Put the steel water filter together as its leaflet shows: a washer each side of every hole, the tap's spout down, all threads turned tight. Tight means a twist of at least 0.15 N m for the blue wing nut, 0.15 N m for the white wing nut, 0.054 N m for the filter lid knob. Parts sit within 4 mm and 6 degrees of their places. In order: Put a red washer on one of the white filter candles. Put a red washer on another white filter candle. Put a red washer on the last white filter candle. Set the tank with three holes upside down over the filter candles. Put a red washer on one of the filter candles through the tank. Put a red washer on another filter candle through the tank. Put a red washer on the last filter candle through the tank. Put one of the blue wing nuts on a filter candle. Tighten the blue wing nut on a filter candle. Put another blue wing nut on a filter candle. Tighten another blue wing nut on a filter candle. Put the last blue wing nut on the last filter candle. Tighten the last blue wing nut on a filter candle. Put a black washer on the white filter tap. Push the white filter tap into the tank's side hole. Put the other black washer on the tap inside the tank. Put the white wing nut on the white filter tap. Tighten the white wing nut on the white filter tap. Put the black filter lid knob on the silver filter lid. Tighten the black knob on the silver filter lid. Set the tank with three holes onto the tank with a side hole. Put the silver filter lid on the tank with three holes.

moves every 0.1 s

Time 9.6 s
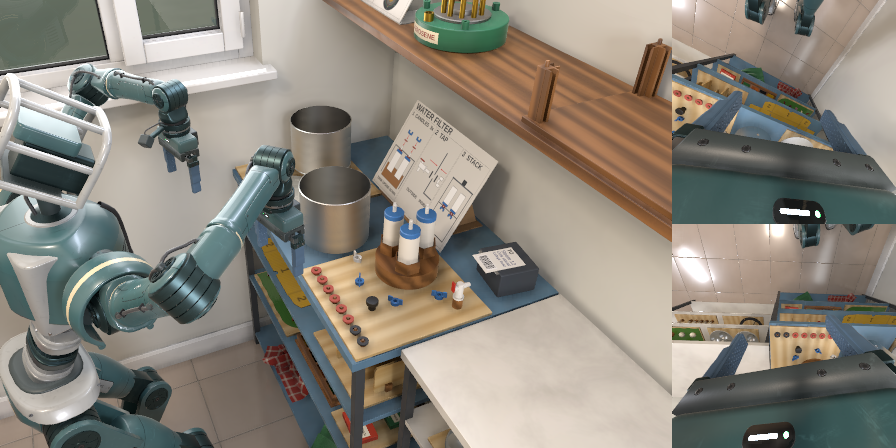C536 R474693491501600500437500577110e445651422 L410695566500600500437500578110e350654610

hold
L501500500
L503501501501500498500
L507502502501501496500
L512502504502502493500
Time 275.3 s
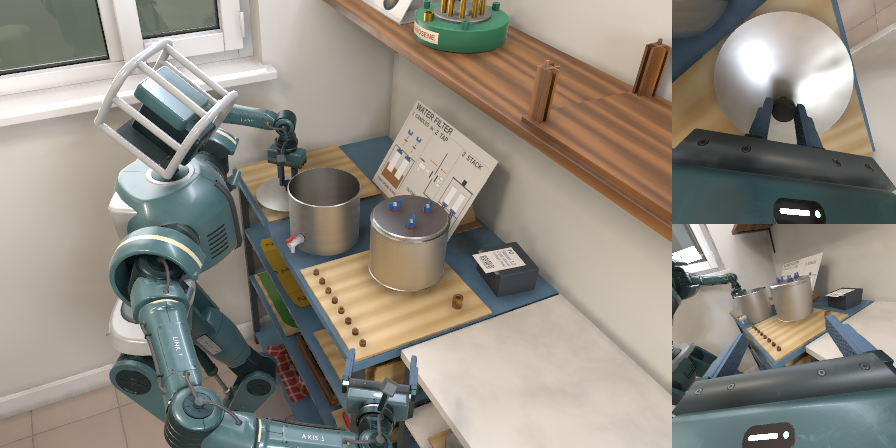C536 R525727459515500599599500485109e445706404 L466760662501600500411501545031e391692660

L500503501500562502500e501498501
L499503501500562502500
L499502501500557501500e500498500
L500502501500537501500
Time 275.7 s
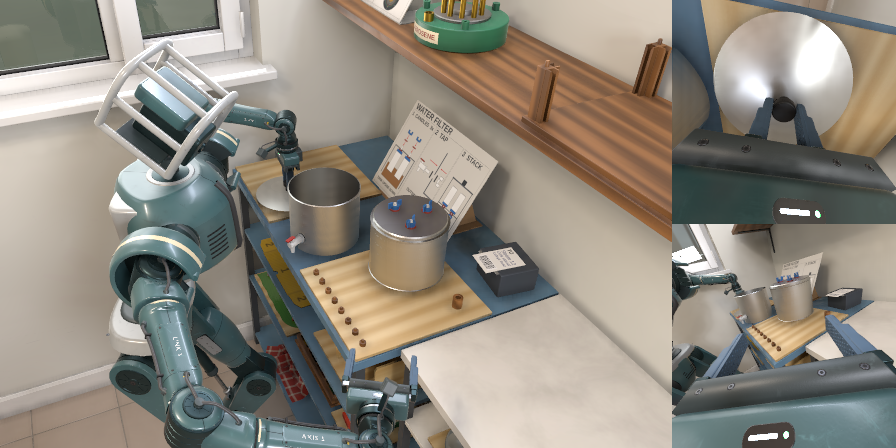C536 R525727459515500599599500485109e445706404 L465760662501600500473500596031e391691660

hold
hold
hold
L500502500500500500510
hold
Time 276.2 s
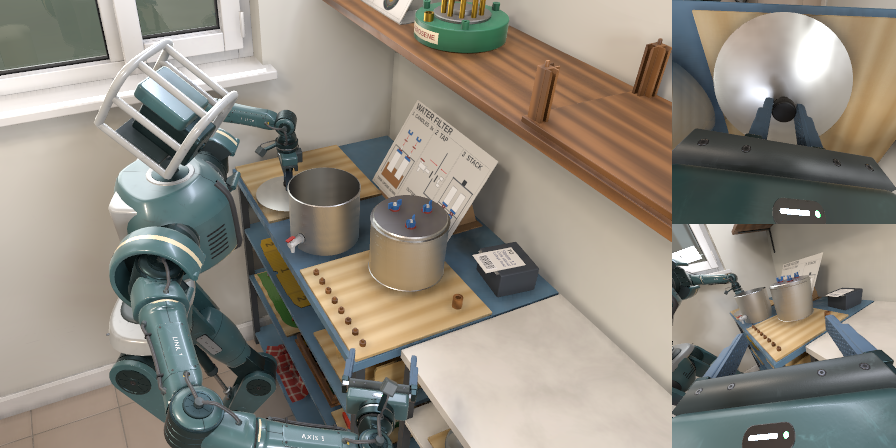C536 R525727459515500599599500485109e445706404 L465760662500600500479500598031e391691661

hold
hold
L500500500501496500500
L500500500501475500500
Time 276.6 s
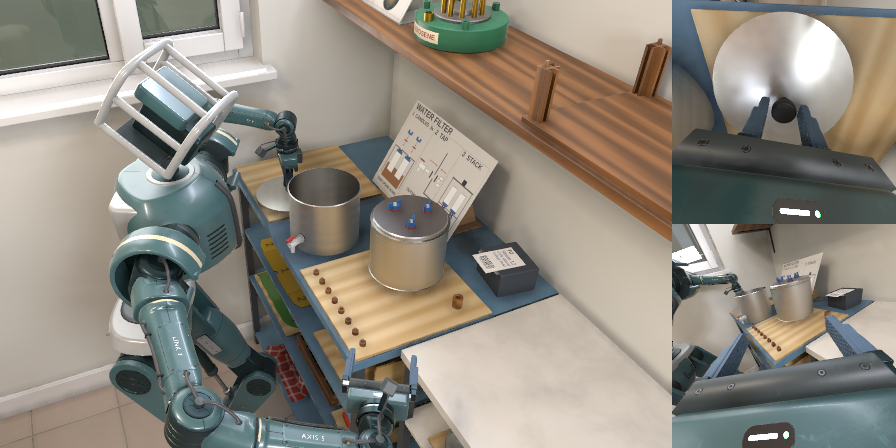C536 R525727459515500599599500485109e445706404 L465760662500600500478500598041e391691661

L500500500500453500500e500504501
L500499500500441499500
L500499500501438499500
L499500500501438499500e499502500
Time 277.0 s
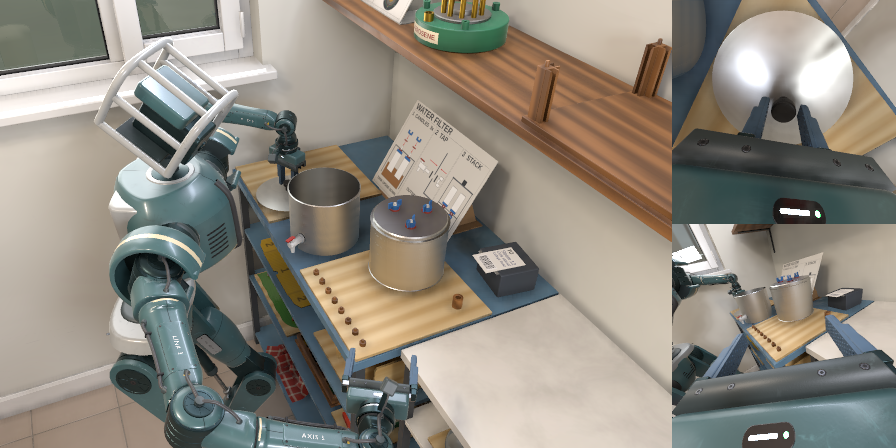C536 R525727459515500599599500485109e445705405 L465760662500600500416500554041e391691661

L500500500501439499500
L500500500500438499500e499503500
L500499500500438499500e501504499
L500499500501438499500
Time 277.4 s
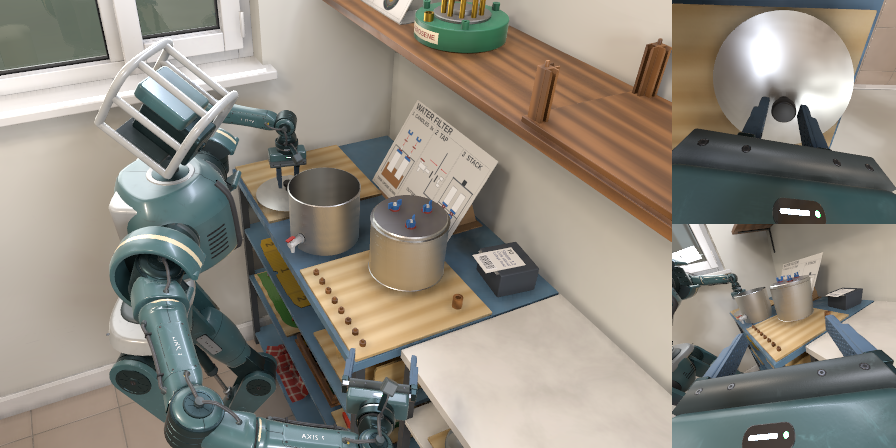C536 R525728459515500599599500485109e445706404 L465760662500600500405500468041e391693660

L500499500501439499500e500503499
L500500500501439499500
L500500500500438499500e501503500
L500500500501438499500
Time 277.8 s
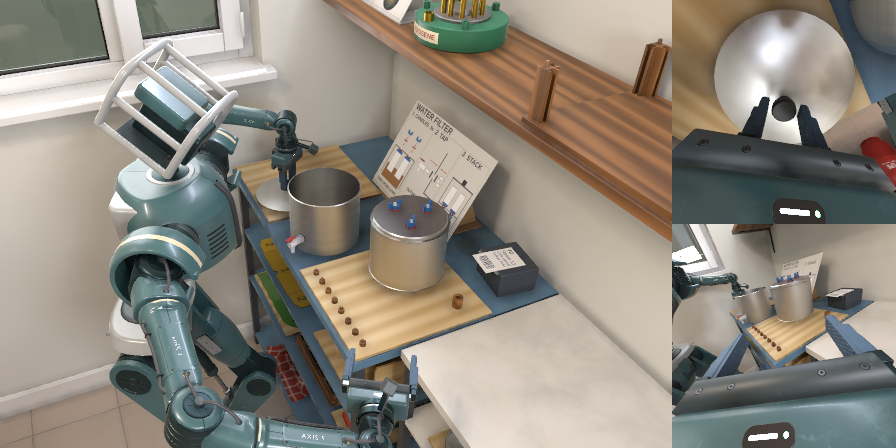C536 R525728459515500599599500485109e445706404 L465760662500600500465500406041e391694660

L500499500501438499500e500504499
L500500500501438499500
L500500500500439499500e501503500
L500500500500439499500e499505499
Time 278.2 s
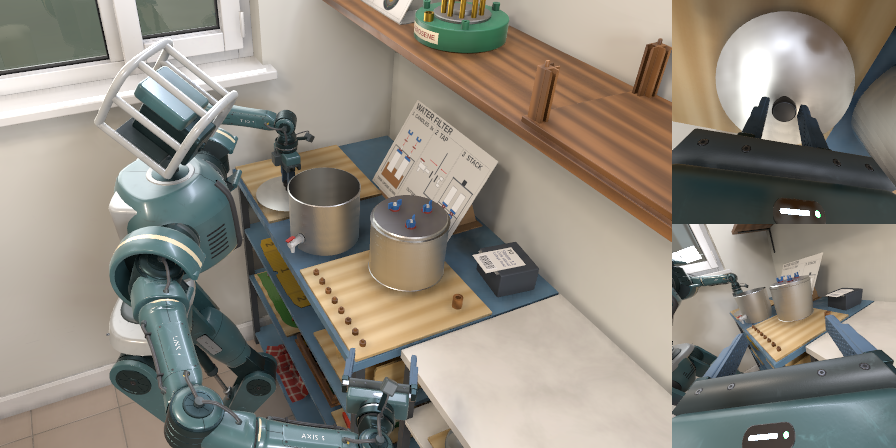C536 R525728459515500599599500485109e445706404 L465760662500600500551500414041e390695660

L500500500501438499500
L500500500501438500500e499504500
L500501500500439500500
L501500500501438499500
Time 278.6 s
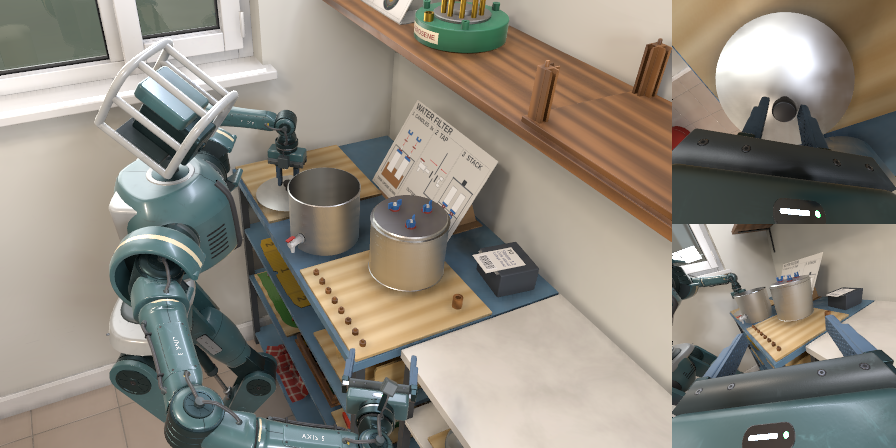C536 R525728459515500599599500485109e445706404 L465760662500600500599500485041e390697660

L500500500501438499500e501501500
L500500500501439499500e499507499
L500500500500438499500
L500500500500439499500
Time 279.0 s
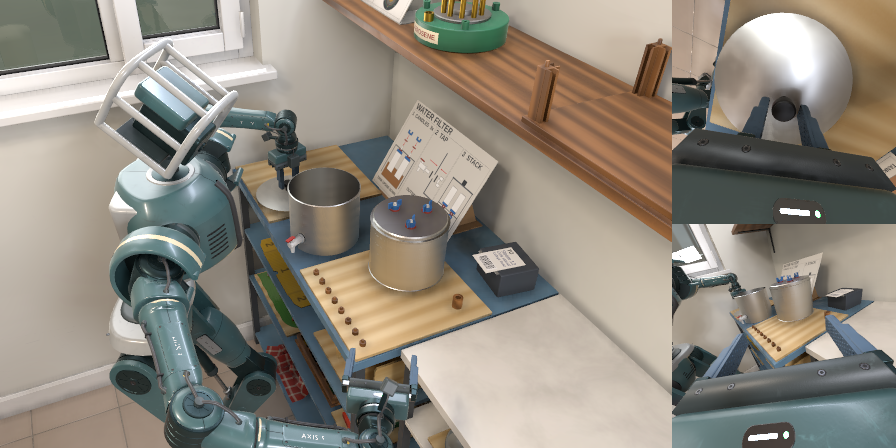C536 R525727459515500599599500485109e445705404 L466760662500600500580500559041e390698660

L499501500501443500500e500502500
L500500500501463500500
L500500500500485500500
hold
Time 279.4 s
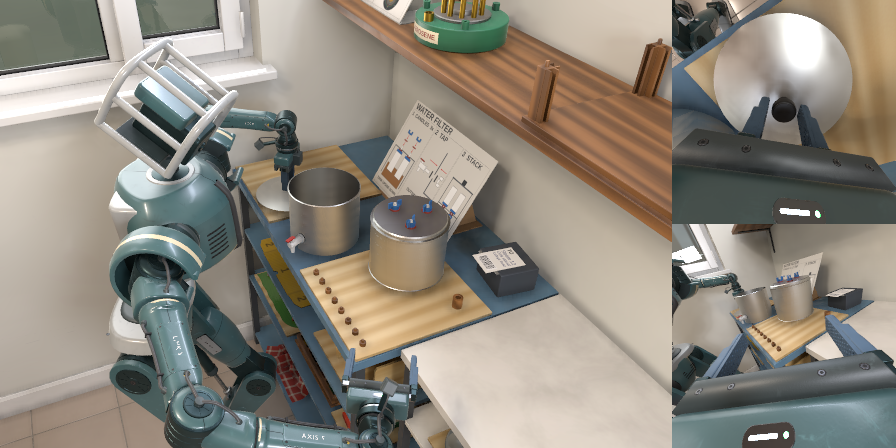C536 R525727459515500599599500485109e445705404 L465760662500600501527500596041e390698660

hold
L500500500500500500482
hold
hold
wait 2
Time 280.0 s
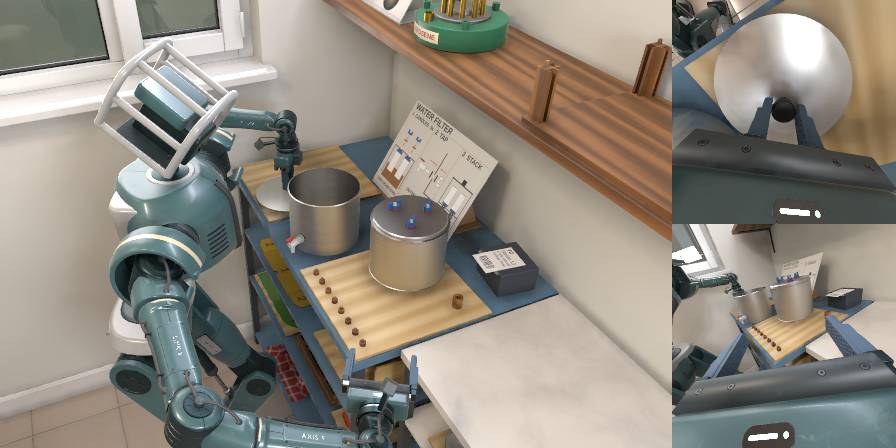C536 R525727459515500599599500485109e445705404 L465760662500600500526500596031e390698660

hold
L500500500500505500500
L500500500500525500500e501499500
L500501500499547500500
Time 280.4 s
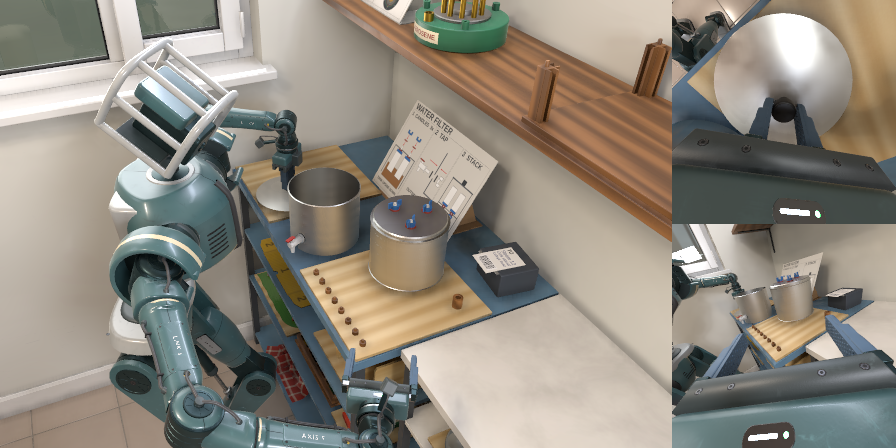C536 R525727459515500599599500485109e445705404 L465760662500600500548500588031e390698660

L500502500499559501500e501497501
L500503500499562501500
L500503500499562502500e502499501
L500503499499561502500
